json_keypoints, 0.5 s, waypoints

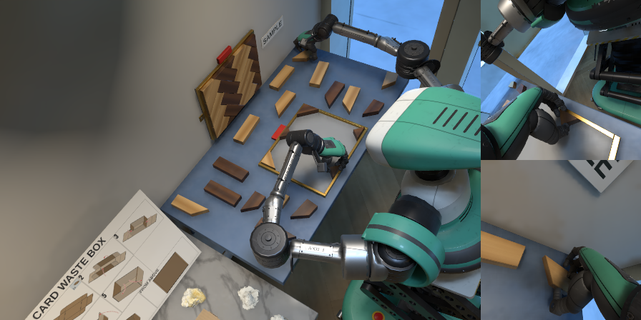R 746 -488 810, 0 0 -100, 95 -31 0, 28, tips 16 17 107, 16 77 107, 6 44 74, -9 40 66, -21 39 60. L 388 -44 833, 0 0 -100, 57 82 0, 21, tips 14 -29 124, 25 -67 126, 6 -63 124, -10 -43 56, -22 -42 51. Base. Camera 62 665 1990, 43 -41 -81, -81 -57 -14
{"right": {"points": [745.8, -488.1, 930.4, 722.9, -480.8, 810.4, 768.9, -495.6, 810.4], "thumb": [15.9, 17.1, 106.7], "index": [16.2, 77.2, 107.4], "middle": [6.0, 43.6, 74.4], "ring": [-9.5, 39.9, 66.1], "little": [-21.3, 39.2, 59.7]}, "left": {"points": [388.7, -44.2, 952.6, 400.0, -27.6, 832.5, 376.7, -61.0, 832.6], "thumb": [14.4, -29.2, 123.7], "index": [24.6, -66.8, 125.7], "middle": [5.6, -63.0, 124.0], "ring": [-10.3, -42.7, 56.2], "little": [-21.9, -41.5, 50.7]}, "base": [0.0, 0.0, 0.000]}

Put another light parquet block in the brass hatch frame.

{"right": {"points": [745.3, -488.2, 929.5, 732.2, -484.1, 809.5, 758.6, -492.6, 809.5], "thumb": [16.6, 29.5, 103.7], "index": [18.4, 62.6, 103.6], "middle": [6.0, 43.6, 71.4], "ring": [-9.5, 39.9, 63.1], "little": [-21.3, 39.2, 56.7]}, "left": {"points": [384.2, -44.1, 951.9, 397.5, -24.7, 831.9, 370.2, -63.8, 832.0], "thumb": [14.2, -24.9, 123.3], "index": [25.0, -69.9, 125.2], "middle": [5.3, -67.1, 124.0], "ring": [-10.6, -42.2, 55.8], "little": [-21.5, -41.5, 50.7]}, "base": [0.0, -0.1, 0.000]}
